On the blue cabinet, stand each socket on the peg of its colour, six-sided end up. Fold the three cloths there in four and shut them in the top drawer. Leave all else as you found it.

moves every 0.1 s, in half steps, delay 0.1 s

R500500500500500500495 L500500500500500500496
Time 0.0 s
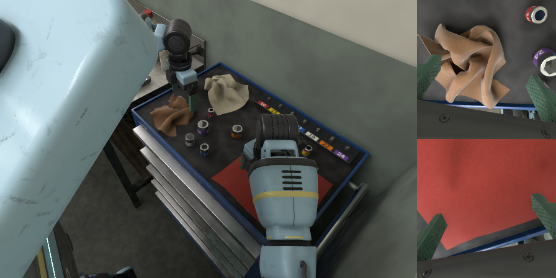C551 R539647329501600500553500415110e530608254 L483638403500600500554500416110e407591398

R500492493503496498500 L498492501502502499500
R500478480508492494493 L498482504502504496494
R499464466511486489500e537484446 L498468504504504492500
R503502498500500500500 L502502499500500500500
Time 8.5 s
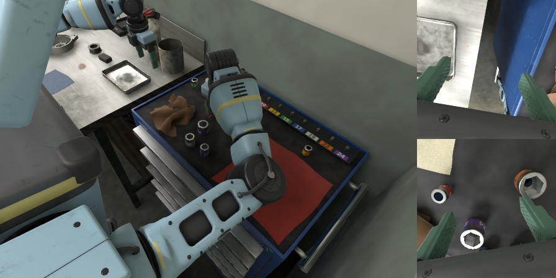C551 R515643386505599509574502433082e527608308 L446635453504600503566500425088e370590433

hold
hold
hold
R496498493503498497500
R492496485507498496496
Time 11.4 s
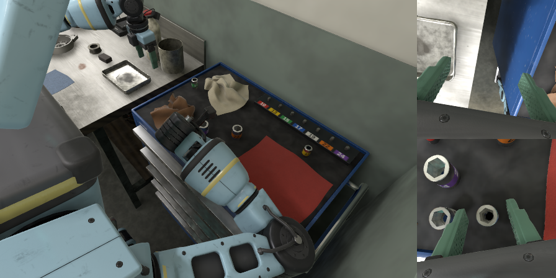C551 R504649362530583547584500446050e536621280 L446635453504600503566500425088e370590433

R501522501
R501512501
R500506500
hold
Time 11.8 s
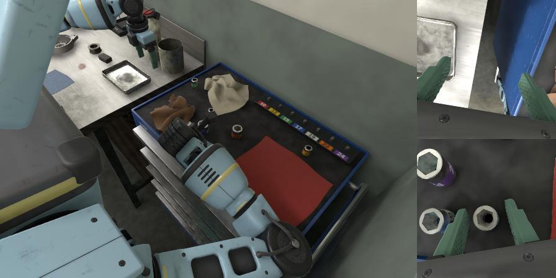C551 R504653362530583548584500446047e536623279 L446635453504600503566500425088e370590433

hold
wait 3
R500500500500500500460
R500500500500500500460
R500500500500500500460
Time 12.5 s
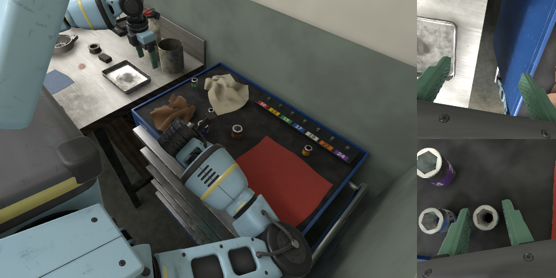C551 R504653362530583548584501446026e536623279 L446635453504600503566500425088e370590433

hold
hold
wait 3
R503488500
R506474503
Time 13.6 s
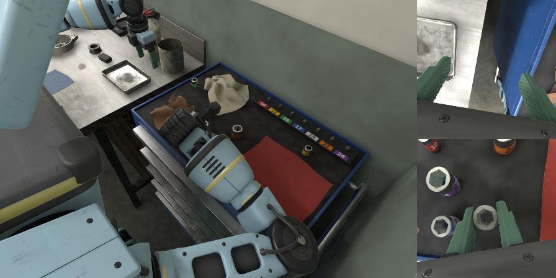C551 R507643363530583548584500446026e538618280 L446635453504600503566500425088e370590433

R557472515500504500500
R570478519500506500500
R580486523500506500500
R586490526500506500500
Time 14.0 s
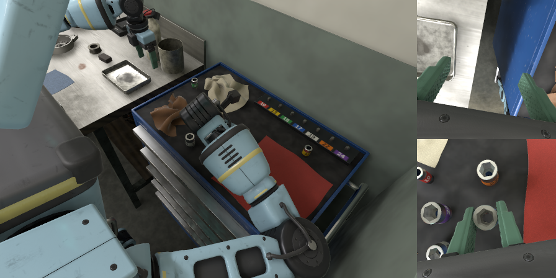C551 R520638367532583546582500443026e540613278 L446635453504600503566500425088e370590433

R584494524501506499500e508482491
R581496524501506499500
R580498523500506500500
R577498526500506500500
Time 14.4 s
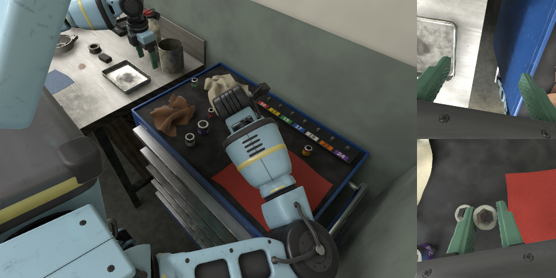C551 R541636373534583544579500439026e542610277 L446635453504600503566500425088e370591433

R574500526501506499500
R570500525501506499500
R562500522501506499500
R552500518
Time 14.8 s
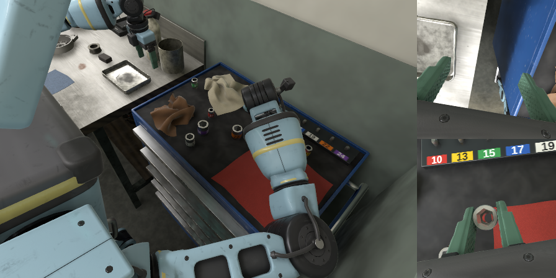C551 R557637378537583543576500435026e541608280 L446635453504600503566500425088e370590433

R539500514500504500500
R524500509
R511500505
hold
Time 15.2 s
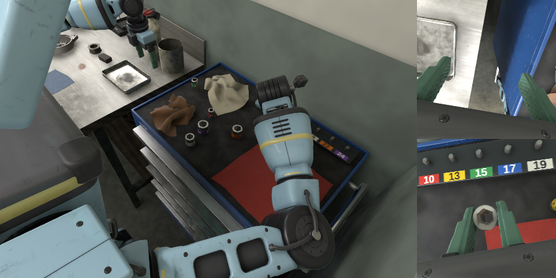C551 R563637380537583542575500434026e541608282 L446635453504600503566500425088e370590433

hold
hold
R500496500 L500496500
R500494500501500499500e508498500 Le500504503
R500494500e514508502 L500496500e500514508
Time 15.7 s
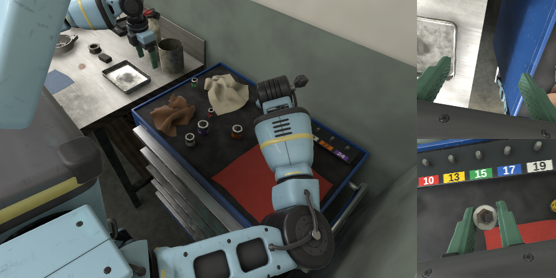C551 R563636380537582542575500434026e541607282 L446634453504600503566500425088e370591433

Re517522505 Le500524511
R500492500500500500500e520524508 Le502528513
Re520526511 Le502530513
R499498499e517528511 L500498500e505532513
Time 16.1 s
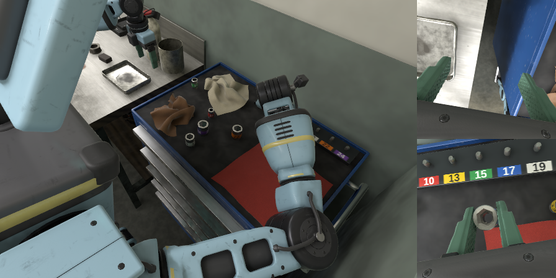C551 R563637380537583542575500434026e545613283 L446635453504600503566500425088e371597436

R500496500e514526511 L500498500e505530510
R500498500e512522511 Le506526508
R500502500e509518508 L500502500e504520507
Re504512504 Le503514503
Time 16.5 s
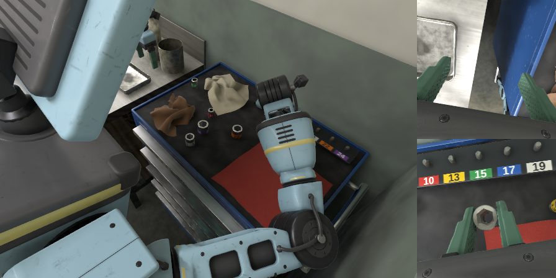C551 R563637380538582542575500434026e548618285 L446635453504600503566500425088e372603438

hold
hold
hold
hold
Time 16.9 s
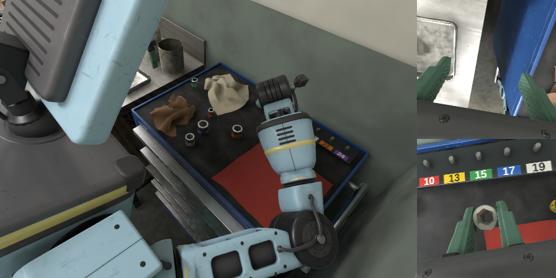C551 R563636380538582543575500434026e548619285 L446635453504600503566500425088e372603438

hold
R509500505
R520502508
R532502513
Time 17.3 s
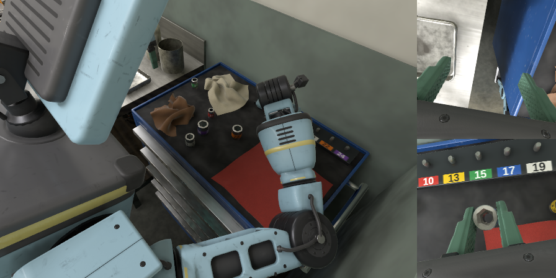C551 R564637381538582542575500434026e548619286 L446635453504600503566500425088e372603438

R543504518
R553508522
R562512528
R565514531
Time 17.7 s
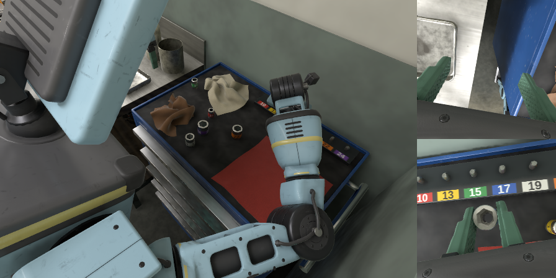C551 R573638384537583542575500434026e547618289 L446635453504600503566500425088e372603438

R562514531
R552516527
R542516523
R530514517
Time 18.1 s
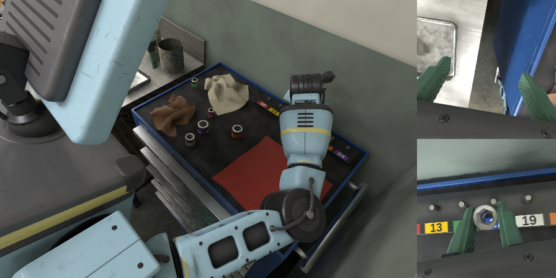C551 R587642391537583542575500434026e544616298 L446635453504600503566500425088e372603438

R522508512
R510504507
hold
hold
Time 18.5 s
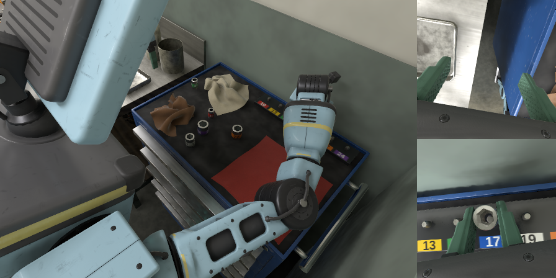C551 R591644393537583542575500434026e543616301 L446635453504600503566500425088e372603438

hold
R501502499
R500504497
R498506496
R497508497
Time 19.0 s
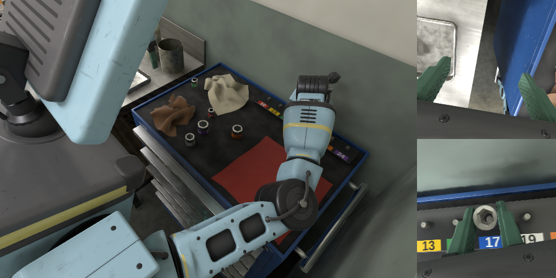C551 R591644393537583542575500434026e543617300 L446635453504600503566500425088e372603438

R499512499
R499516499
R500516500
R500514500
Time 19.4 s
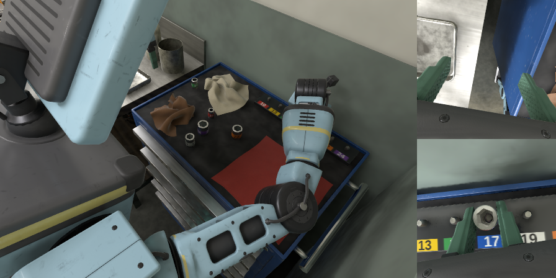C551 R591647393537582542575500434026e543618299 L446635453504600503566500425088e372603438

R500510500
R500506500
hold
hold
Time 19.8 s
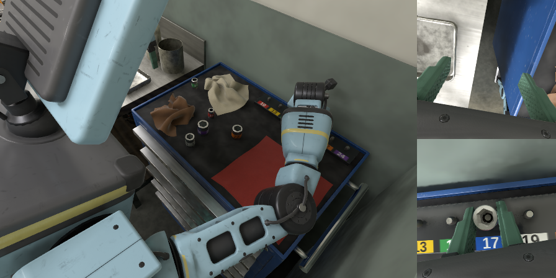C551 R591649393537583542575500434026e543619299 L446635453504600503566500425088e372603438

hold
R500502500500500500514
hold
hold
R500500500
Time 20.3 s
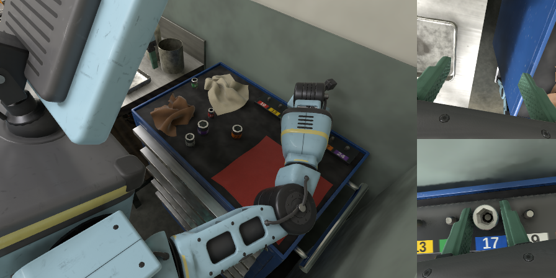C551 R591649393537583542575500434040e543619299 L446635453504600503566500425088e372603438

hold
hold
R494490495e508492488
R490478488
R484466479
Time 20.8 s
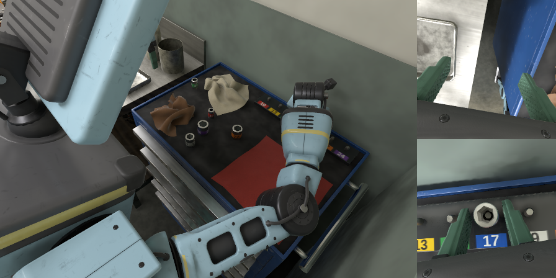C551 R590647391538582542575500434040e544618297 L446635453504600503566500425088e373604438

R478462474500502500500
R476476470500512500500
R478494465499522501500
R480502460499528501500
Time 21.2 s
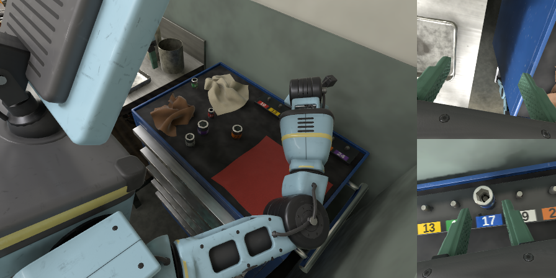C551 R585642385541582539569500427040e546618291 L446635453504600503566500425088e373604438

R485500458500530500503
R486500457500532500500
R489502456499532501500
R493502455499532501500
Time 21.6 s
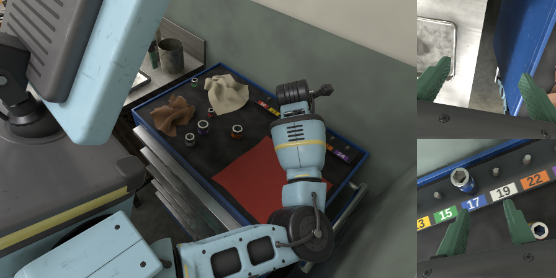C551 R581642375549582528549500413043e548620287 L446635453504600503566500425088e373604438

R496500455500532500500
R500500456500530500500
R503502456499528501503
R506502462499526501500
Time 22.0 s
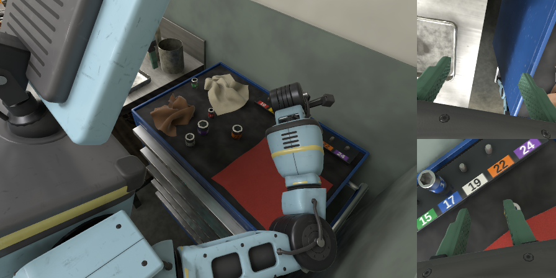C551 R581642365554583516528501404046e548621284 L446635453504600503566500425088e373604438

R508500469499522499500e503494491
R506500479499516499500
R505500486500510500500
R503502491499506501500
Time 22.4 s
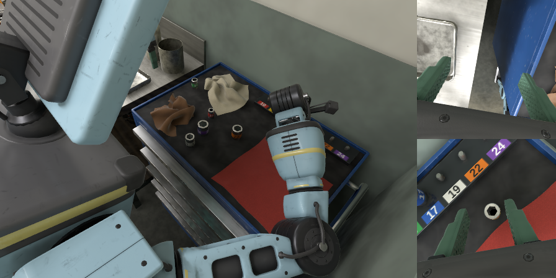C551 R582642360556582509515500401046e549620282 L446635453504600503566500425088e373604438

hold
hold
hold
R501510501
R504522501
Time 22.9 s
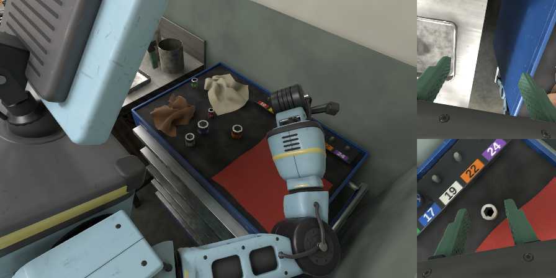C551 R583643360556583508514500401046e549621282 L446635453504600503566500425088e373604438

R507532498
R508534500
R506534500
R503528500
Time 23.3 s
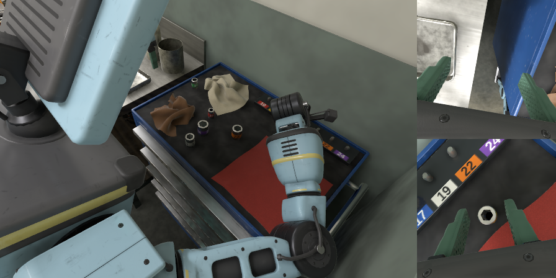C551 R584650360556583508514500401046e548624281 L446635453504600503566500425088e373604438

R503516500
R501510501
hold
hold
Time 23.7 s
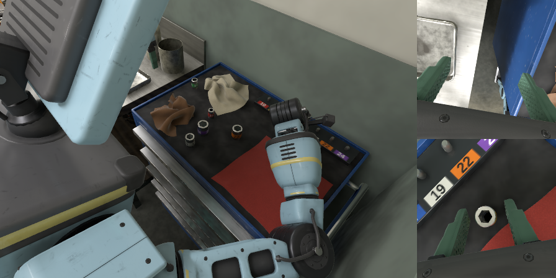C551 R585653360556583508514500401046e548625281 L446635453504600503566500425088e373604438

hold
R500498500500500500460
R500500500500500500460
R500500500500500500460
hold
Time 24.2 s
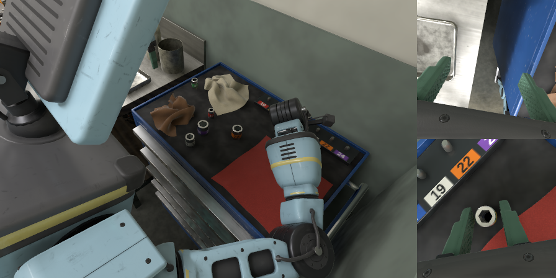C551 R585653360556583508514500401021e548625281 L446635453504600503566500425088e373604438

hold
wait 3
R499488504500498500500
R497474509500496500500
R493462516500494500500
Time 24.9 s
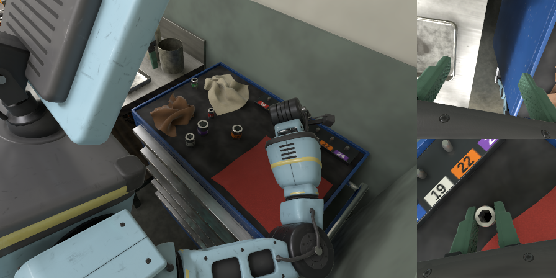C551 R584651360556583508515500401021e548624282 L446635453504600503566500425088e373604438

R489458523500490500500
R485464533500482500500e502478516
R479476543500474500500e501482517
R475482550500470500500e496488521
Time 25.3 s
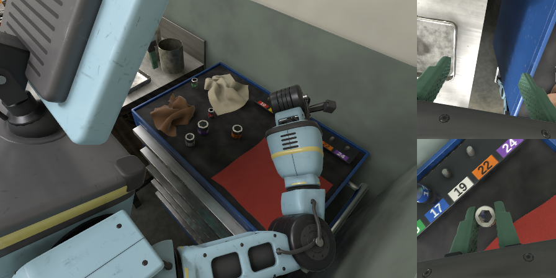C551 R582643366554583514526500403021e548620286 L446635453504600503566500425088e373604438

R471482555501470499500e494490524
R468486558503470500500
R468492560501468501500
R469494565500468500500
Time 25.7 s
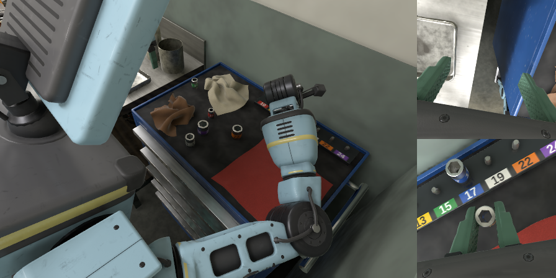C551 R575640379550583527548500412021e546619292 L446635453504600503566500425088e373604438

R472496567500470500500
R478502578500470500500
R486508588501468499500
R496512584501470499500
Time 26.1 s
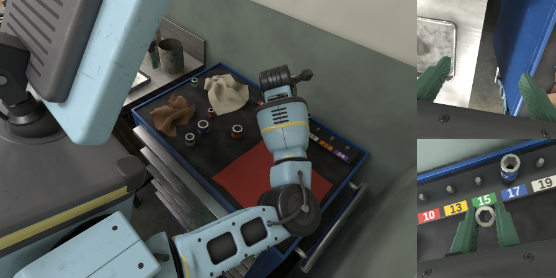C551 R570640393543583536565500424021e543617300 L446635453504600503566500425088e373604438

R505512573503474500500
R512510552503484500500
R517510532
R515508519
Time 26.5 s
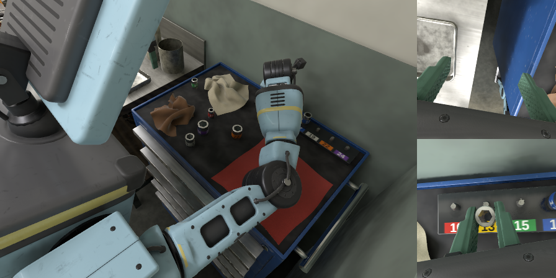C551 R571643409535583544578500437021e536616311 L446635453504600503566500425088e373604438

R510506510
R504502504
hold
hold
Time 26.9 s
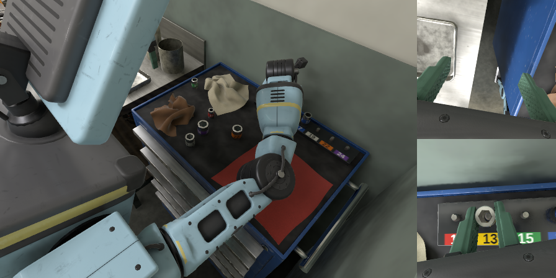C551 R573644411535582544578500437021e534615314 L446635453504600503566500425088e373604438

R500500500
R501502501
R500504503
R499506501
R499510501
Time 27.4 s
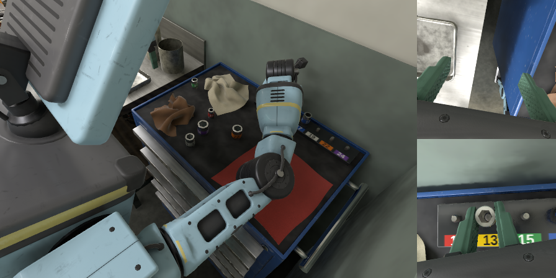C551 R573645412535582544578500437021e534615315 L446635453504600503566500425088e373604438

R500514500
R500516500
R500516500
R500512500
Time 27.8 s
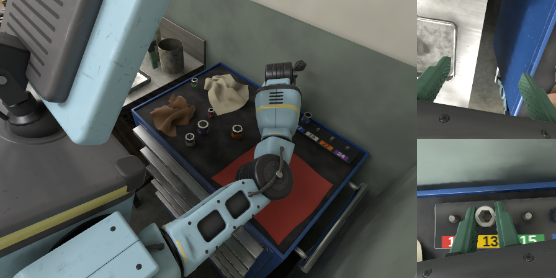C551 R573648412535582544578500437021e534617315 L446635453504600503566500425088e373604438

R500508500
hold
hold
R500500500
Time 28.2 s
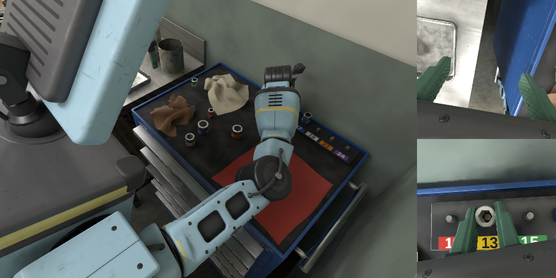C551 R573649412535582544578500437021e534617315 L446635453504600503566500425088e373604438

hold
R500500500500500500514
hold
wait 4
R496492493e508494494
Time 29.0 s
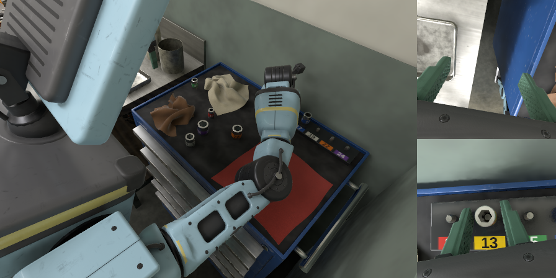C551 R573649412535582544578500437035e534617315 L446635453504600503566500425088e373604438

R491482486e515490487
R487472479
R478468474499500501504
R466470469
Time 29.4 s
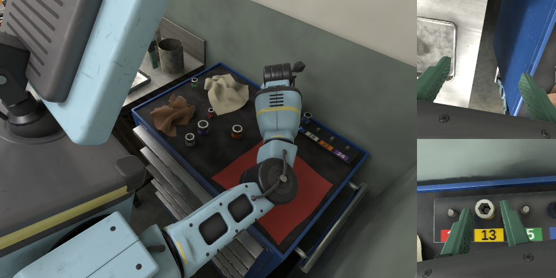C551 R571645409536582544578500437035e537616310 L446635453504600503566500425088e373604438

R455474463500500500507
R444482461
R435484461499500501505
R429488461
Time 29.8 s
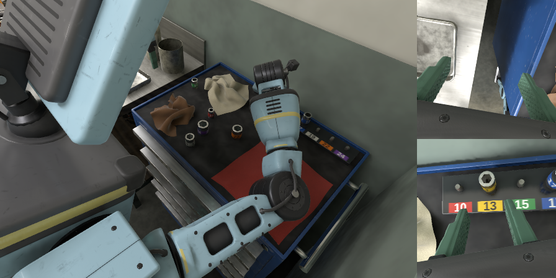C551 R560639401536582545578500437050e541618303 L446635453504600503566500425088e373604438

R428490463499500499505e511504477
R431494460
R432496455499500501500
R438502452
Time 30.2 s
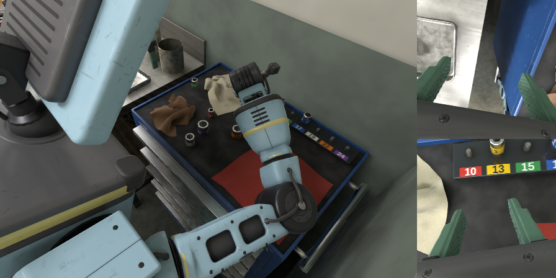C551 R546637393536582544578500437055e543619299 L446635453504600503566500425088e373604438

R446506452
R453512456
R462514464
R474514473
